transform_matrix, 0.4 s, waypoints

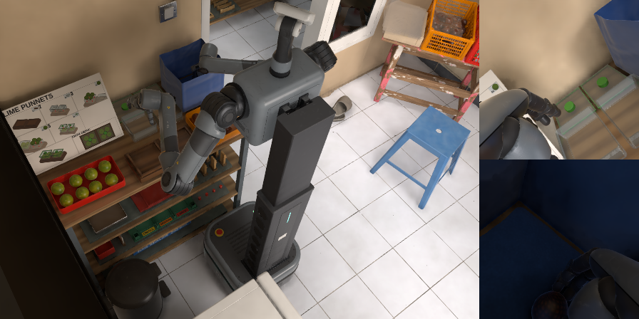R 596 -48 37, -36 0 -93, 93 0 -36, 46, tips 17 15 124, 26 77 125, 6 77 125, -14 43 56. L 464 317 189, 0 -1 -100, -100 -2 0, 96, tips 17 13 122, 29 -106 123, 6 -107 125, -18 -107 121. Base. Camera -754 814 1726, 43 -37 -82, -57 -82 7
right matrix: 0.006 0.933 -0.361 0.596 1.000 -0.005 0.004 -0.048 0.002 -0.361 -0.933 0.037; gripper: 0.046; thumb: 0.017 0.015 0.124; index: 0.026 0.077 0.125; middle: 0.006 0.077 0.125; ring: -0.014 0.043 0.056
left matrix: 0.022 -1.000 0.003 0.464 -1.000 -0.022 -0.010 0.317 0.011 -0.003 -1.000 0.189; gripper: 0.096; thumb: 0.017 0.013 0.122; index: 0.029 -0.106 0.123; middle: 0.006 -0.107 0.125; ring: -0.018 -0.107 0.121
base: 0.000 0.000 0.000

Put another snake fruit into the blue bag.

right matrix: 0.006 0.932 -0.363 0.595 1.000 -0.005 0.004 -0.048 0.001 -0.363 -0.932 0.037; gripper: 0.056; thumb: 0.017 0.011 0.124; index: 0.027 0.082 0.125; middle: 0.006 0.083 0.125; ring: -0.013 0.041 0.064
left matrix: 0.022 -1.000 0.003 0.464 -1.000 -0.022 -0.011 0.317 0.011 -0.003 -1.000 0.189
